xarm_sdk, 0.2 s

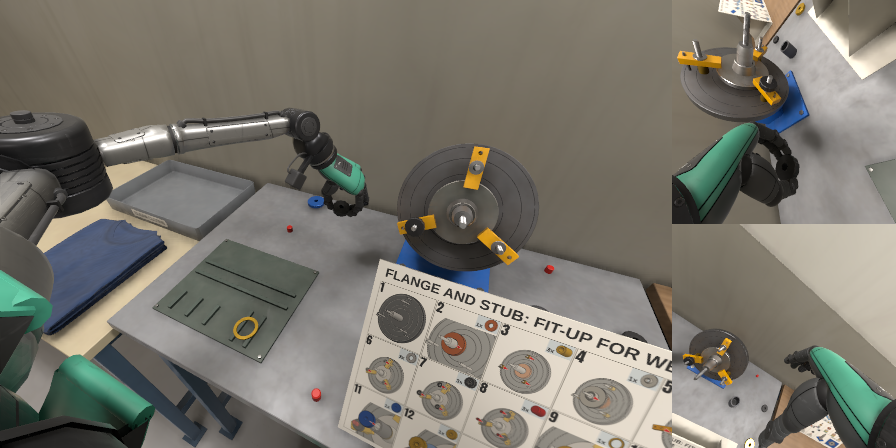R 473 -151 594, 0 0 -100, 100 0 0, 96, tips 15 -12 123, 21 106 124, 4 106 125, -13 107 122, -28 104 102. L 566 257 168, 22 25 -94, -31 93 17, 31, tips 15 -23 124, 24 -69 125, 6 -70 125, -10 -42 57, -22 -41 52. Base. Head 26 39. Camera 88 37 567, 68 33 -65, 43 -90 -1
right.set_servo_cartesian([473.5, -150.8, 593.9, -179.9, 0.0, 90.0])
right.set_gripper_position(850)
right.move_thumb(14.9, -12.0, 123.1)
right.move_index(21.1, 105.6, 124.2)
right.move_middle(3.9, 106.3, 125.3)
right.move_ring(-12.5, 106.7, 121.6)
right.move_little(-28.1, 104.4, 102.2)
left.set_servo_cartesian([566.1, 256.9, 167.9, 169.8, 16.3, -164.3])
left.set_gripper_position(277)
left.move_thumb(14.8, -23.4, 124.2)
left.move_index(23.7, -69.0, 125.0)
left.move_middle(5.8, -70.4, 125.4)
left.move_ring(-9.7, -41.6, 56.7)
left.move_little(-21.6, -41.0, 51.5)
base.move(0.0, 0.0, 0.0)
head.move(25.6, 39.2)

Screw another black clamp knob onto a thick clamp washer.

right.set_servo_cartesian([473.5, -151.2, 593.9, -180.0, 0.0, 90.0])
left.set_servo_cartesian([569.2, 220.2, 211.3, 164.7, 20.1, -173.5])
left.set_gripper_position(147)
left.move_thumb(17.1, -51.0, 115.3)
left.move_index(22.1, -55.6, 121.1)
left.move_middle(5.7, -56.9, 120.8)
left.move_ring(-9.8, -41.5, 56.8)
left.move_little(-21.2, -40.9, 51.5)
base.move(0.0, 0.1, 0.0)
